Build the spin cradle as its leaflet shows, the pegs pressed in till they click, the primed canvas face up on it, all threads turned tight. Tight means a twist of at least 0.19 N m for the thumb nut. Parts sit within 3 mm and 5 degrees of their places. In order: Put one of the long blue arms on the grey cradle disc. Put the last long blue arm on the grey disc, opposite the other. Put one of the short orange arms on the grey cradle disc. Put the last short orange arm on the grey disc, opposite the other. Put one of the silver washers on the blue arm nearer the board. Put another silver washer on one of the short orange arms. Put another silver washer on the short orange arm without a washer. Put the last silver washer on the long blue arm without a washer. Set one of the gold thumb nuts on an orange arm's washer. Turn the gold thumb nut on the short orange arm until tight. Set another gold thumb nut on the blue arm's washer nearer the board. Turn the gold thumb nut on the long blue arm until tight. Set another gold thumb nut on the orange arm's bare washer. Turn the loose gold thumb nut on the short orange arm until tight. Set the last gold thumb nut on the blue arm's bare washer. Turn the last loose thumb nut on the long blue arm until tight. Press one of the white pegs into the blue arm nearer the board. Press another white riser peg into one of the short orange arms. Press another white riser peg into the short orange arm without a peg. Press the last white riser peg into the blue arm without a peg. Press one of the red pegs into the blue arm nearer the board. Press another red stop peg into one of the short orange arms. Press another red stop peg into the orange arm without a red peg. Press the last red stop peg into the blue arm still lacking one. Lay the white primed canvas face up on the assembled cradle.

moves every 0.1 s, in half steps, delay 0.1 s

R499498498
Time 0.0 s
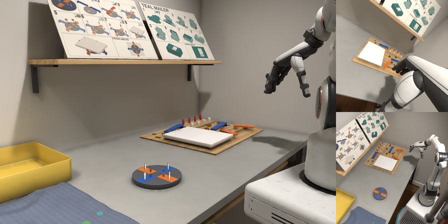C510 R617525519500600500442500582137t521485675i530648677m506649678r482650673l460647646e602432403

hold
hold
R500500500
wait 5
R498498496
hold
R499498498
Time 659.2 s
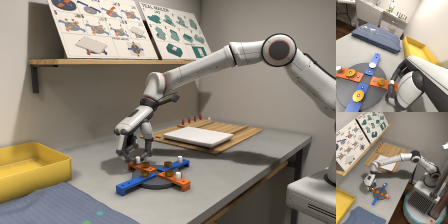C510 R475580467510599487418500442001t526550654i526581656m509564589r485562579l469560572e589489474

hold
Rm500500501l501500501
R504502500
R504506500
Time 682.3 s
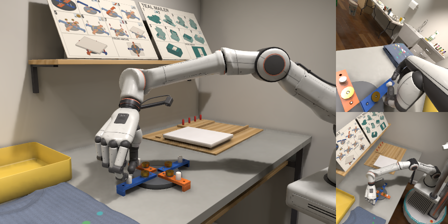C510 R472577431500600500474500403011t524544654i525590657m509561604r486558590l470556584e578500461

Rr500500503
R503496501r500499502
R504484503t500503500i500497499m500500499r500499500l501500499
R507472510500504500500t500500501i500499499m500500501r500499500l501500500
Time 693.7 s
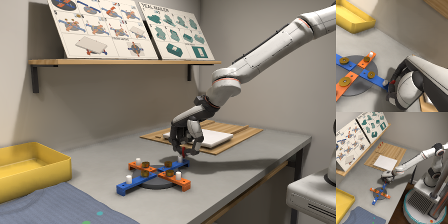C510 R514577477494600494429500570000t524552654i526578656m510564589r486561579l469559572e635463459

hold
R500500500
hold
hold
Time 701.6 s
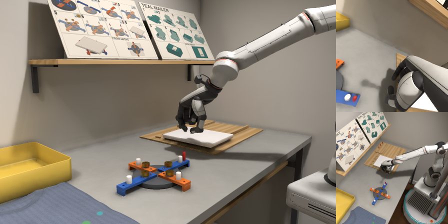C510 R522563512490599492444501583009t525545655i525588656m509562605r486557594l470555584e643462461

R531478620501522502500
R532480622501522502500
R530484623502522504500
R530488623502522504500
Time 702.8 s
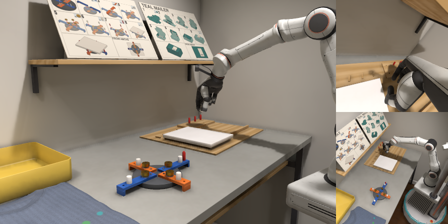C510 R542559593480598496488501599009t525545655i525589656m509562605r486557594l470555584e628469486

R530514623504522503500
R529518621504522503500
R529520621504522505500
R529520621504522505500
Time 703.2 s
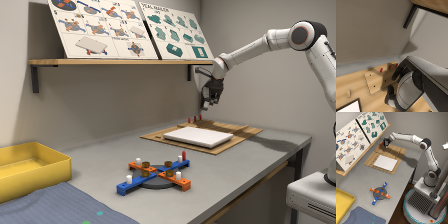C510 R547562616478598499502501600009t525545655i525589656m509562605r486557594l470555584e624476498

R529520621504522503500
R527520620504522503500
R526524614504520505500
R519536595504516505500
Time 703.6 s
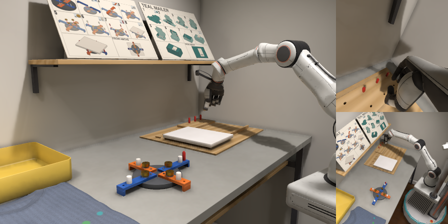C510 R554566643476597503517502598009t525545655i525589656m509562605r486557594l470555584e619491515

R509546569504514503500
R498546538
R493536514
R495518503
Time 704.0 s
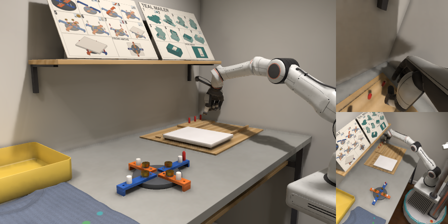C510 R556576656475597505525501597009t525545655i525589656m509562605r486557594l470555584e616507527

hold
hold
hold
hold
hold
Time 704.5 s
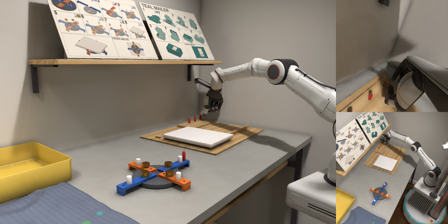C510 R555577656475597506525500597009t525545655i525589656m509562605r486557594l470555584e616508527

R500498496
hold
R500498496
hold
hold
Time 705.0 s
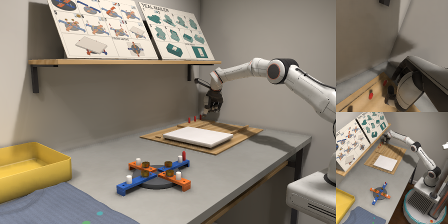C510 R555577656475597506525500597009t525545655i525589656m509562605r486557594l470555584e616507527

hold
hold
R502498499
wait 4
R491500500
R481504502
R476510505502502499500
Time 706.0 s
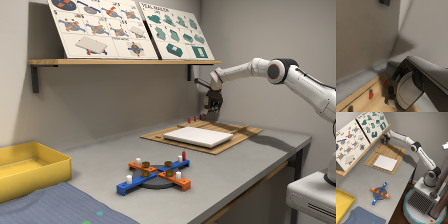C510 R554577656475597506525500597009t525545655i525589656m509562605r486557594l470555584e614509528

R478512504
R486516502
R494514501
R500508500
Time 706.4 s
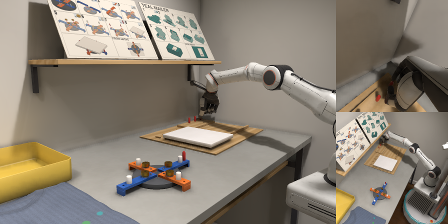C510 R550581657475597507526500597009t525545655i525589656m509562605r486557594l470555584e612514529

hold
hold
R501498497t500503500i500498501
Rt500505500i501496501
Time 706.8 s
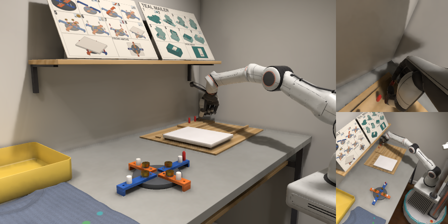C510 R549582657475597507526500597008t525546655i525588656m509562605r486557594l470555584e612514529

Rt500505500i501495500
Ri501494500
Rt500503500i500495500
Ri500495500
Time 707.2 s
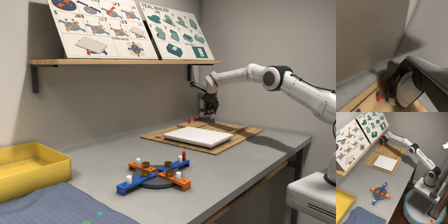C510 R549582657475597507526500597000t525550655i526582657m509562605r486557594l470555584e612514529

Rt500499499i500499499
Rt501508495i502491494m500500498r500501498l500500499
Rt502518490i504482489m500499495r500500496l501500496
Rt503524487i505477486r500500496
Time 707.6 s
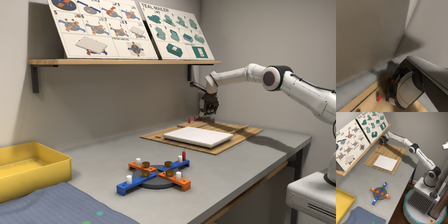C510 R549582657475597507526500597000t525552653i527580656m509562604r486557593l470555584e612514529

Rm500500495r500500496l501501496
Rt505524488i500477486m500500495r500500496l501501496
Rt506524487m500500496r500501496
Rm500500496r500501496l500501497
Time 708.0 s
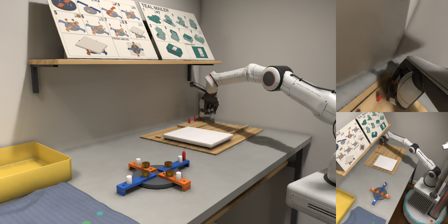C510 R549582657475597507526500597000t523552654i526579657m509561597r486557587l470556578e612514529

Rm500500496r500501496l500501497
Rm500500496r499501496l500501497
Rm500501497r499501497l500501497
hold
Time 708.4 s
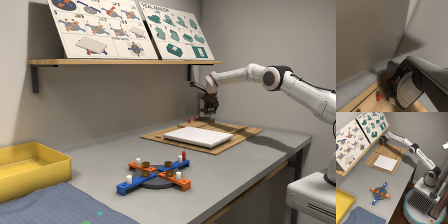C510 R549582657475597507526500597000t524552654i526579657m509561592r486558582l470558574e612514529

Rm500502498r500502498l500501499
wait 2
R504482498r499502499
R503466492
R500454467500502500500
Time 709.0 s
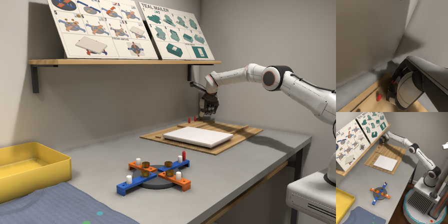C510 R549581657475597507526500597000t524552654i526579657m509564589r486560580l469559573e612514529

R498458436
R499468414500504500500
R500480402499506498500
R497486393499508498500
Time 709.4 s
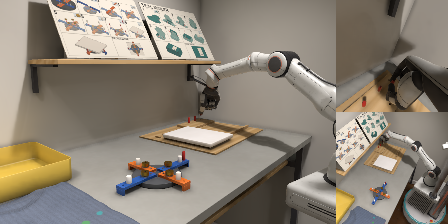C510 R549573646475596508528499596000t524552654i526579657m509564589r485561580l469559573e614498519

R498484384497508499500
R498482375497506499500
R499482372496506497500
R498482370496508497500
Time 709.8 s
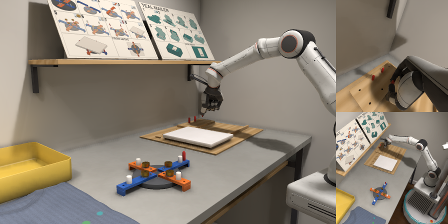C510 R548569617475596510534499594000t524552654i526579657m509564589r485561580l469559573e620477498

R497482373496508497500
R498484375497508499500
R497484373497508499500
R496484371496508497500
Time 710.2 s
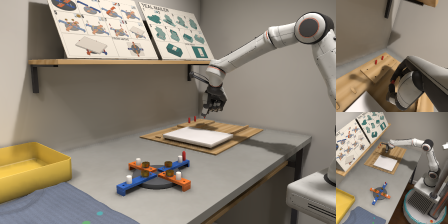C510 R547566593475596512539498592000t524552654i526579657m509564589r485561580l469559573e624470485

R493486375495506498500
R491488374495506498500
R491490374497508499500
R487492371497508499500
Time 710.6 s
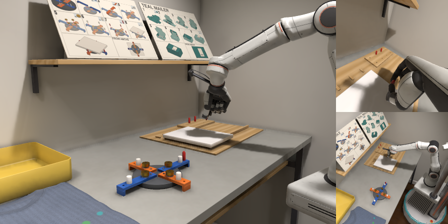C510 R545562561477596513545499589000t524552654i526579657m509564589r485561580l469559573e632464469

R483494373495508498500
R482496374495508498500
R480500374497508499500
R475502374497508499500
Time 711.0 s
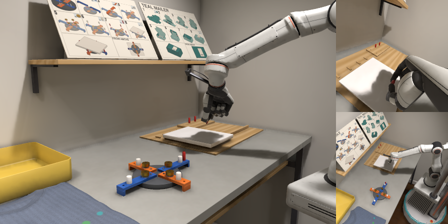C510 R541561534478596515551499586000t524552654i526579657m509564589r485561580l469559573e634463463

R474504375496508500500
R471506374496508500500
R470510377496508500500
R465510377496508500500
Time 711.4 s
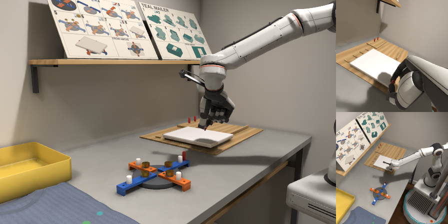C510 R535563506478596517557499582000t524552654i526579657m509564589r485561580l469559573e629464459

R465512377496508500500
R463514376496508500500
R462516379497508499500
R462518379497508499500
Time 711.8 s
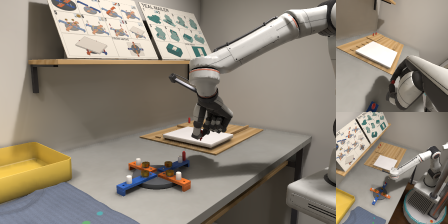C510 R529565483479596517561499579000t524552654i526579657m509564589r485561580l469559573e621467454

R462518379496508500500
R462516379496506500500
R460516379496506502500
R464518388496508502500
